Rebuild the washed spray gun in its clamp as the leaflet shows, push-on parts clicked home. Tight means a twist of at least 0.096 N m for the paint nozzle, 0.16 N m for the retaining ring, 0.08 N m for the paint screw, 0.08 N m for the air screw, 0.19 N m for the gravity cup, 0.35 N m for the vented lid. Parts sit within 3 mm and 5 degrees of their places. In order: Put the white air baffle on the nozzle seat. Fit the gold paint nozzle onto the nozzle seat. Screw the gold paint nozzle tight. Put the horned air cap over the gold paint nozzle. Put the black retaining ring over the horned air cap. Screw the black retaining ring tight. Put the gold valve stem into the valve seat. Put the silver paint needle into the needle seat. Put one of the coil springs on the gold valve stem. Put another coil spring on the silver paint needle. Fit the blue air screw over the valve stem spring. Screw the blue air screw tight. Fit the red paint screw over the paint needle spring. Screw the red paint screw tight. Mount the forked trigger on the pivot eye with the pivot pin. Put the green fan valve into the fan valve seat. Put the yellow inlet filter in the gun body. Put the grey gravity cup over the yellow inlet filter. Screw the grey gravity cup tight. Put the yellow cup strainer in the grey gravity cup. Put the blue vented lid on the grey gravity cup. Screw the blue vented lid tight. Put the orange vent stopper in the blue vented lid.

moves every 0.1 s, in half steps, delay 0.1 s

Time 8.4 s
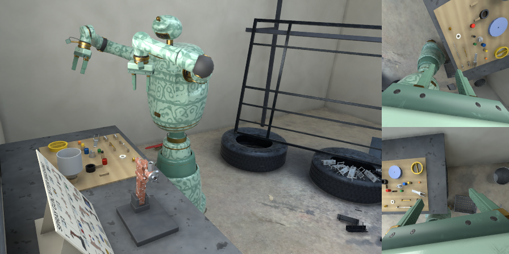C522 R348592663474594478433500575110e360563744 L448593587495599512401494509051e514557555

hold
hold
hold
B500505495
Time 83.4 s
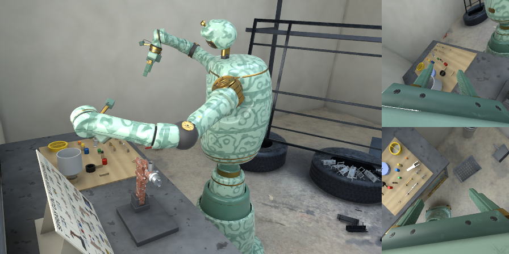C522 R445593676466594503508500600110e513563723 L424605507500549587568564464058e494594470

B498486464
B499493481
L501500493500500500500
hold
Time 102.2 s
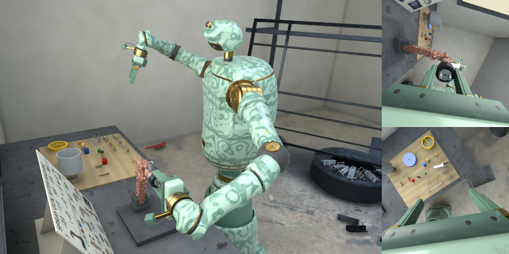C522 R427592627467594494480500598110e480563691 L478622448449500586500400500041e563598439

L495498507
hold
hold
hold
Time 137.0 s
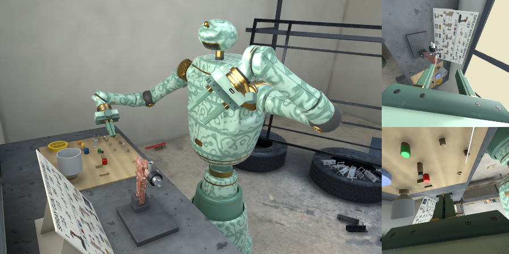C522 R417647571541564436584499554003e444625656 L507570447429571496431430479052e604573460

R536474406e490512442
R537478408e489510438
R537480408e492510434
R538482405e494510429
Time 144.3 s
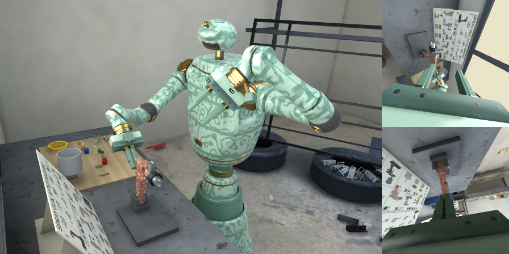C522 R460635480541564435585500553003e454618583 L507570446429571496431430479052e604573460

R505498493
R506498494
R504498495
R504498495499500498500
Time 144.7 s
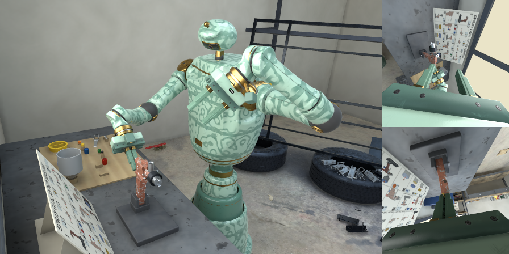C522 R460635479541564435585500553003e455618582 L506570447429571496431430479052e604573460

hold
hold
R504498500
R504500500497500499500
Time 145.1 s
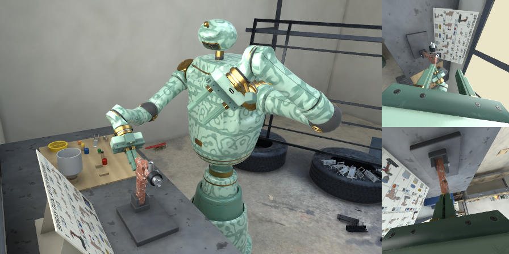C522 R460635478541564435585499553003e455618582 L507570447429571496431430479052e604573460

hold
R504502500
R502502499
R501502497
R501500497
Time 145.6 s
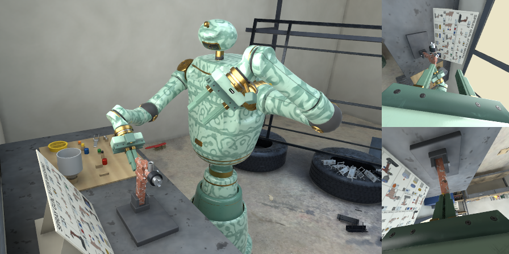C522 R460635478541564435585500553003e455618582 L507570447429571496431430479052e604573460

R501498497
R501496497
hold
R502494499
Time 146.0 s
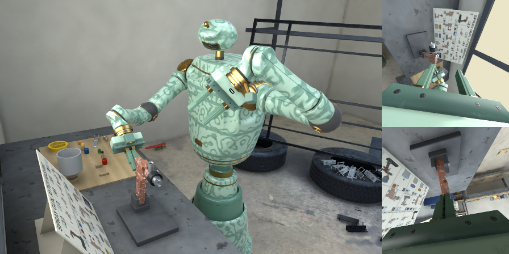C522 R460635478541564435585499553003e455617582 L507570447429571496431430479052e604573460

R504494498
R504496500
hold
R504500500
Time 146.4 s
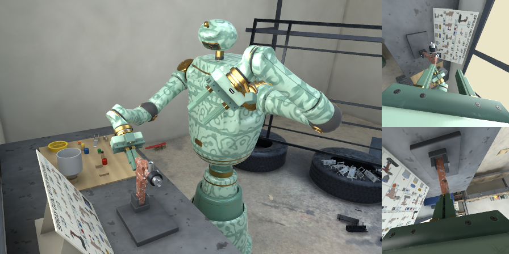C522 R460635478541564435585500553003e455618582 L507570446429571496431430479052e604573460

R504502500
R504500498
hold
hold
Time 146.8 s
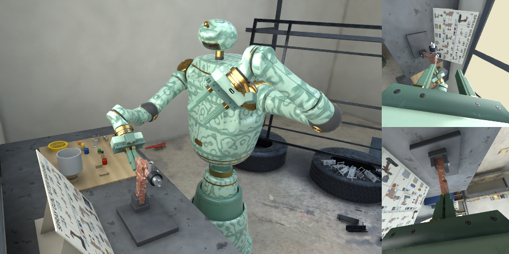C522 R460635478541564435585500553003e455618582 L507570447429571496431430479052e604573460

R504502498
R504504500
R502506499
hold
R501504497
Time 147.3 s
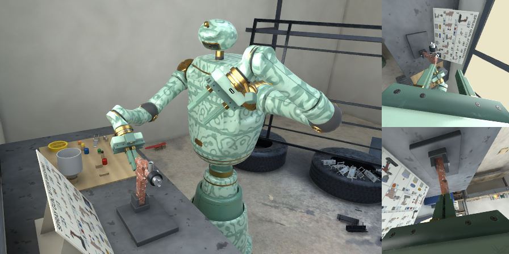C522 R460635478541563434585500553003e455618582 L507570447429571496431430479052e604573460

R501502497
R498500496
hold
R501496497
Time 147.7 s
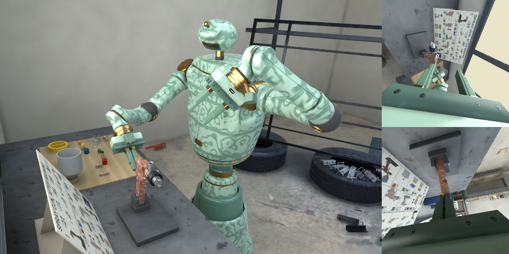C522 R460635478542564435584499554003e455617582 L507570447429571496431430479052e604573460

R501494497
hold
R504494498
R504494500
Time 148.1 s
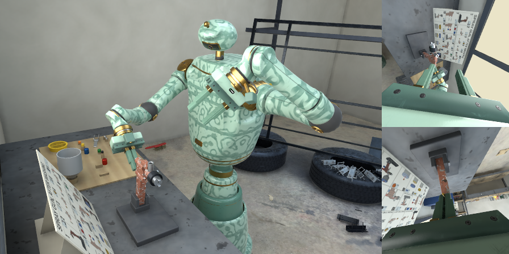C522 R460635478541564435585499553003e455617582 L507570447429571496431430479052e604573460

R504496500
R504498500
R505500502
R504502503
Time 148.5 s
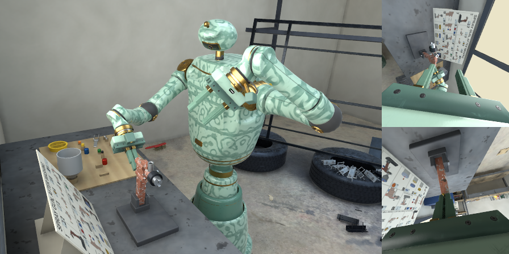C522 R461635478541564435585500553003e455618582 L507570446429571496431430479052e604573460

R504504503
R503506501
hold
hold
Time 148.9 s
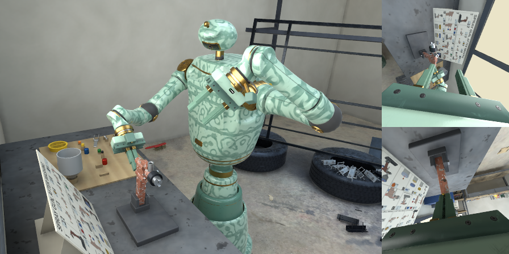C522 R461635478541563434585500553003e455618582 L507570447429571496431430479052e604573460

R500504500
hold
hold
hold
R503500496
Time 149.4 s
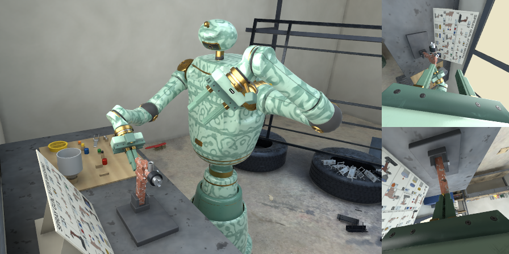C522 R461635478541563434585500553003e455618582 L507570447429571496431430479052e604573460

R504498495
R504496495
hold
hold
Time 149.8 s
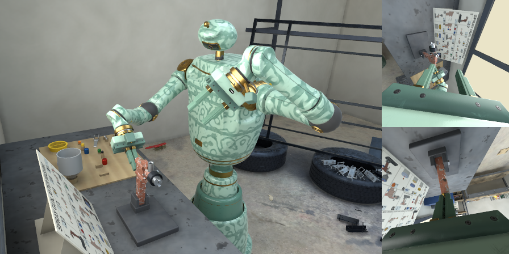C522 R461635478541564435585500553003e455617582 L507570447429571496431430479052e604573460

R502500499497500499513
R499500503
R493502513
R484506525
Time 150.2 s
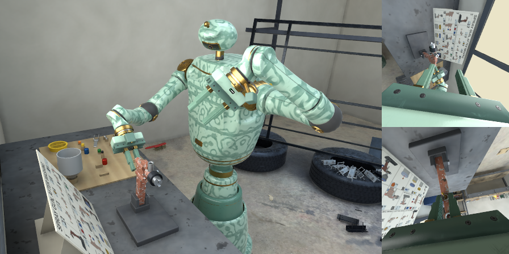C522 R460635479541563434585500553016e455618583 L507570446429571496432430479052e604573460

R483510527
R487510523
R493506513
R498502505
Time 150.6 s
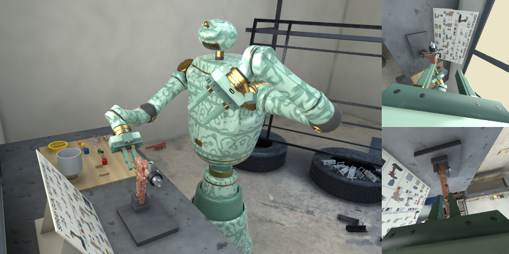C522 R457637483541563434585500553016e453621587 L507570446429571496431430479052e604573460

hold
R500500500500500500484
R500498500
hold
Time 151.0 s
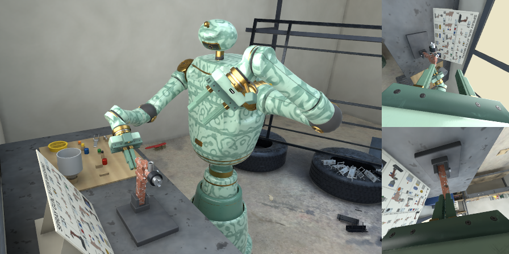C522 R457637483541563434585500553003e453621587 L507570446429571496431430479052e604573460

hold
hold
R504498495
R508498489
R510500485
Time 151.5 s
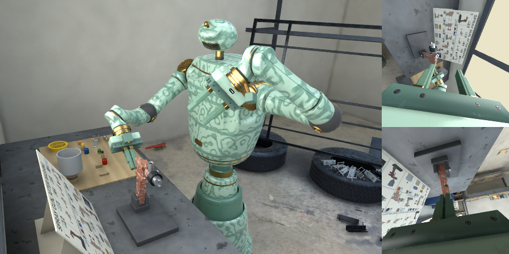C522 R458637482541563434585500553002e453620586 L507570446429571496431430479052e604573460

R510500485
R510500485
R510500488
hold
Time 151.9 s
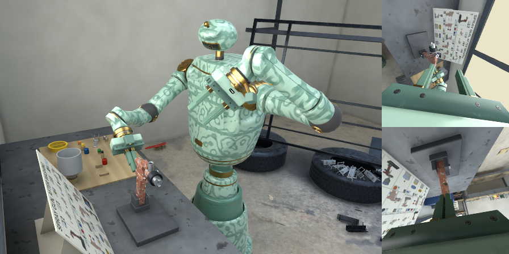C522 R460637479541563434585500553002e455619583 L507570446429571496431430479052e604573460

R504498498
hold
hold
R502498499500500500518
R501498502
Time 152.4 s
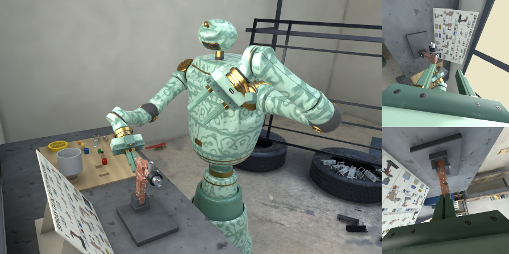C522 R460637479541563434585500553004e455619583 L507570447429571496431430479052e604573460

R496500509
R490500519
R485498526
R481500528
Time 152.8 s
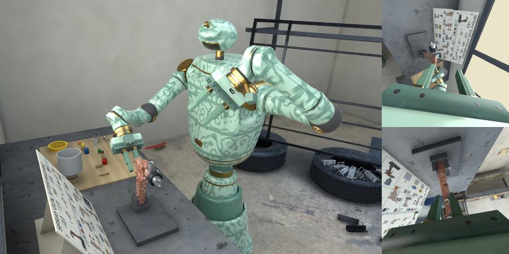C522 R458637482541563434585500553020e453620586 L507570446429571496431430479052e604573460

R489500517e498510510
hold
R503498501
hold
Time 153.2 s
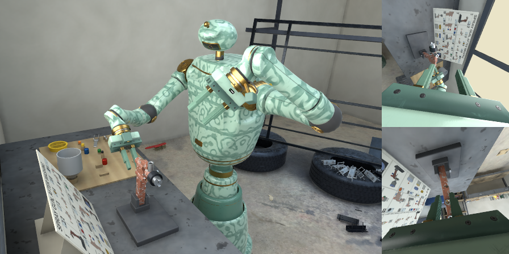C522 R457637484541563434585500553020e453622587 L507570446429571496431430479052e604573460

R497500506500500500530
R476500535499498498500
R454502567498496496500
R444508582495498496500
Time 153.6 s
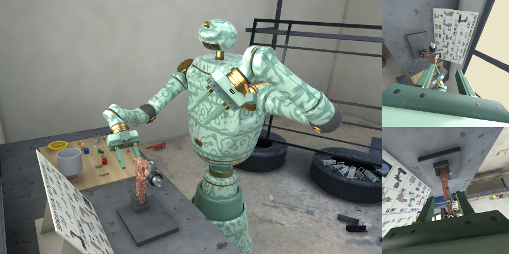C522 R451637492542562434584499554050e450624594 L507570446429571496432430479052e604573460

R443514580495498496500
R445520579
R447524580499498498500
R449526584496500497500
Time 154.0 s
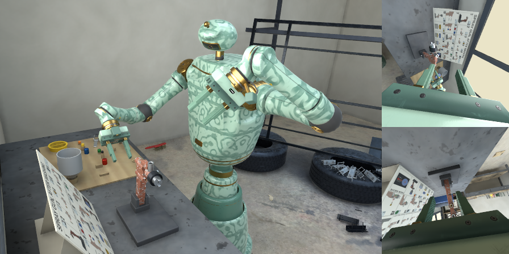C522 R439641509544560433584499555050e445628609 L507570446429571496432430479052e604573460

R450526585e496518565
R455524585e497514563
R457522586e496510565
R459522590497500499500
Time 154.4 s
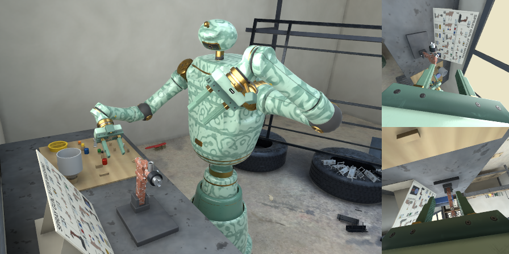C522 R429647528544559432584499554050e445631623 L507570446429571496432430479052e604573460

R462520590
R467518592
R471516595500500500500
R473512594e509498568
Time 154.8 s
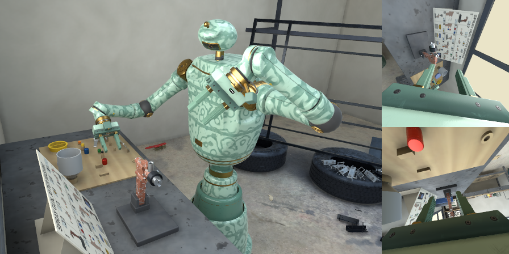C522 R422651548544557431584500553050e445631639 L507570446429571496432430479052e604573460

R475508597501502502500e511496567
R479506597
R484504597501500502500
R487502600
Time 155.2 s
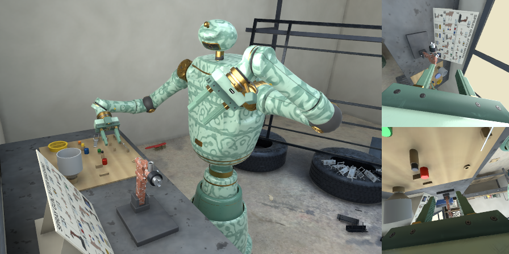C522 R417653569542558431585501552050e447629655 L507570447429571496432430479052e604573460

R492500600501500502500e519480569
R496498599504500503500e522478567
R501498599
R502508598505498502500
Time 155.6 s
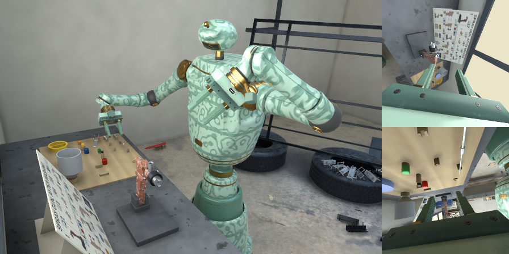C522 R416653591541560431586501552050e452624671 L507570446429571496432430479052e604573460

R504520593508498502500
R504530571508498502500
R500536543505498502500e514504509
R500526521
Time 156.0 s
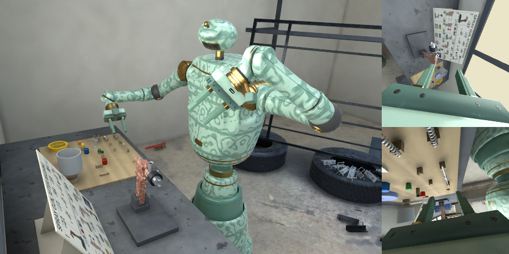C522 R416659607540564434585501553050e457621679 L507570447429571496432430479052e604573460

R501510506502498499500
hold
hold
R506524499502500499470
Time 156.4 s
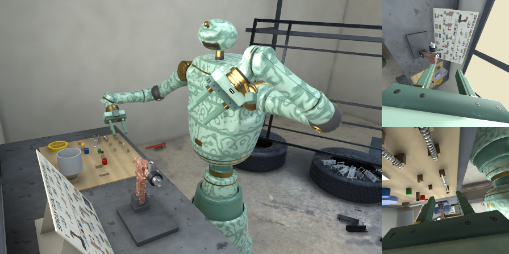C522 R416660608541564435584500554050e457621678 L507570446429571496431430479052e604573460

R509548500
R507546501
R503530501
R501520502500500500500
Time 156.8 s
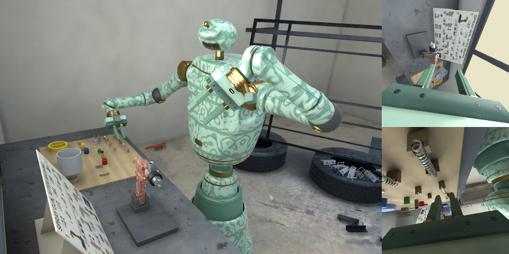C522 R418669608541564436584499554020e458625676 L507570447429571496431430479052e604573460

R500514500
R500508500
hold
hold
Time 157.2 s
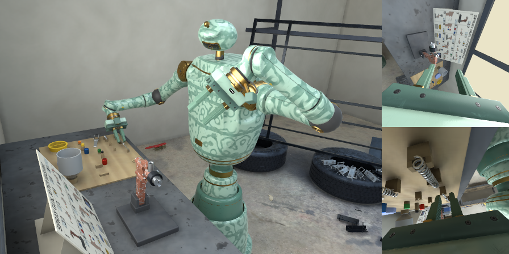C522 R418671608542564435584499554020e459626675 L507570447429571496431430479052e604573460

R500498500500500500480
hold
hold
hold
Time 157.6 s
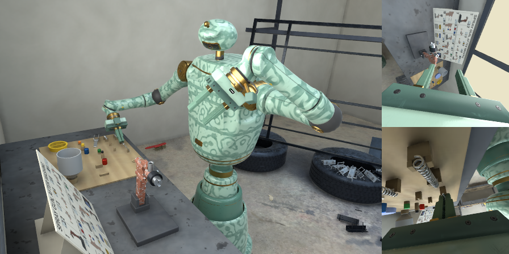C522 R417671608542564435584499554003e458626675 L507570447429571496431430479052e604573460

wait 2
R500492500
R502482499
R503472501e498492508
R503460496e496488509
